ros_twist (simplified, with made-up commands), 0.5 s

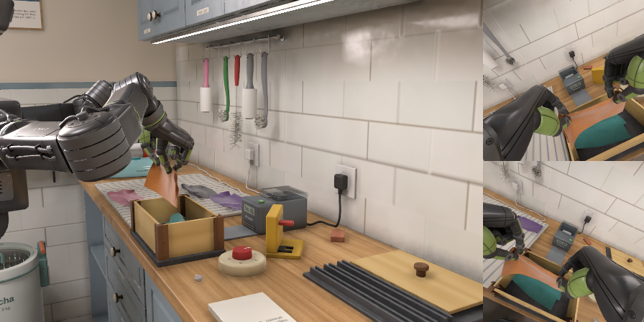R 402 -233 198, 2 30 -95, 99 -15 -3, 0, tips 15 40 123, 18 53 124, 7 45 63, -10 43 56, -22 42 51. L 424 -118 199, 6 -31 -95, -98 15 -11, 0, tips 17 -40 123, 18 -54 124, 7 -45 63, -10 -43 56, -22 -42 51. Base. Camera -85 -1236 406, 56 81 -17, 82 -57 -1

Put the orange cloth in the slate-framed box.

right_twist: {linear: {x: -0.039, y: -0.032, z: -0.086}, angular: {x: 0.01, y: 0.03, z: 0.00}}
right_gripper: {position: 0.000}
right_thumb: {thumb_x: 0.000, thumb_y: 0.000, thumb_z: 0.000}
right_index: {index_x: 0.000, index_y: 0.000, index_z: 0.000}
right_middle: {middle_x: 0.000, middle_y: 0.000, middle_z: 0.000}
right_ring: {ring_x: 0.000, ring_y: 0.000, ring_z: 0.000}
right_little: {little_x: 0.000, little_y: 0.000, little_z: 0.000}
left_twist: {linear: {x: -0.027, y: -0.035, z: -0.086}, angular: {x: 0.01, y: 0.03, z: 0.00}}
left_gripper: {position: 0.000}
left_thumb: {thumb_x: 0.000, thumb_y: 0.000, thumb_z: 0.000}
left_index: {index_x: 0.000, index_y: 0.000, index_z: 0.000}
left_middle: {middle_x: 0.000, middle_y: 0.000, middle_z: 0.000}
left_ring: {ring_x: 0.000, ring_y: 0.000, ring_z: 0.000}
left_little: {little_x: 0.000, little_y: 0.000, little_z: 0.000}
cmd_vel: {linear: {x: 0.000, y: 0.000}, angular: {z: 0.000}}
